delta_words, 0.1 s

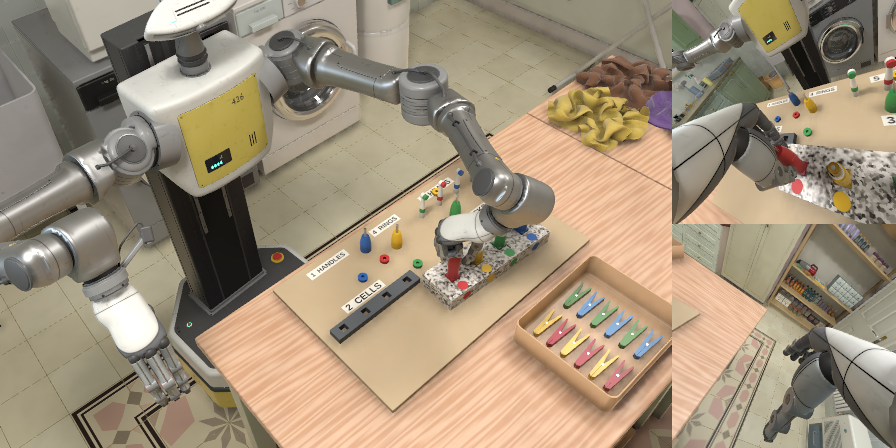R -322 827 491, 0 100 0, 58 0 -81, 104, tips 9 -10 133, 25 112 135, 7 113 135, -11 113 131. L 186 969 794, 0 100 0, 97 0 -26, 15, tips 15 -29 134, 16 -72 135, 7 -48 70, -11 -45 61. Base. Camera 1076, -4 73 68, 100 6 0

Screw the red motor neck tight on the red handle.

R right 0 L away 1 close 1t500500500i500501500m500500501r500499499 B500500500
